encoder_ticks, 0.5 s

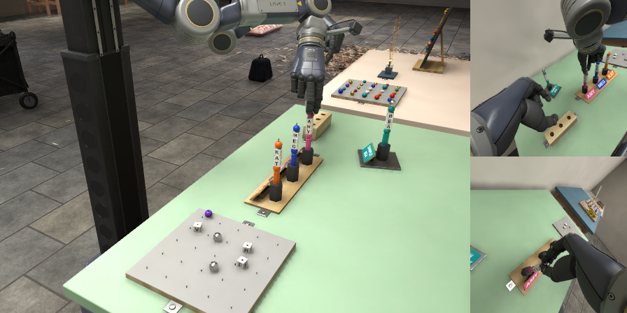R joints -35 60 -35 34 -3 -107 117, 520 76 147, 0 0 -100, 37 -93 0, 6, tips 15 35 125, 24 54 126, 7 58 126, -10 42 57, -22 42 52. L joints 68 24 -35 95 62 -92 -30, 451 302 205, 1 -41 -91, -93 33 -15, 18, tips 15 -23 124, 15 -71 126, 6 -43 74, -10 -40 66, -21 -39 59. Torso joints 705. Base. Camera 824 -792 487, -45 76 -47, 86 51 0
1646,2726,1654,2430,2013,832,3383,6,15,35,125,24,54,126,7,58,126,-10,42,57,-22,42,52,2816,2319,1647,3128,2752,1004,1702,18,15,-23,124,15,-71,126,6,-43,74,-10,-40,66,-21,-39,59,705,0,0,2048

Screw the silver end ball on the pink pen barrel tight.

1713,2648,1592,2606,1988,866,3218,15,15,30,125,23,59,126,6,64,127,-10,42,56,-22,42,51,2816,2319,1647,3128,2751,1004,1702,18,15,-23,124,15,-70,125,6,-43,74,-10,-40,66,-21,-39,60,705,0,0,2048
